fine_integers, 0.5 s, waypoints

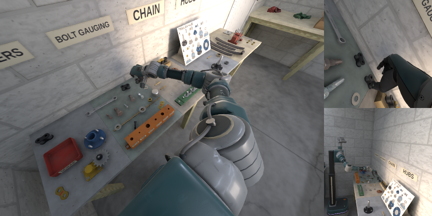R 663 -333 110, 42 -15 -89, 84 43 32, 26, tips 15 18 125, 15 75 125, 7 43 74, -10 40 66, -22 39 59. Base. Camera 104 -54 638, 40 -37 -84, -68 -73 0
66342,-33309,11028,14639,22538,1423,2594,1493,1821,12468,1482,7520,12519,658,4309,7372,-1012,4033,6592,-2174,3945,5931,0,0,0

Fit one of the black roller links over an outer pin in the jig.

71260,-36804,9404,18389,18898,-4658,2558,1484,1824,12471,1515,7539,12532,659,4315,7358,-1015,4050,6504,-2148,3929,5878,-11,-73,-5
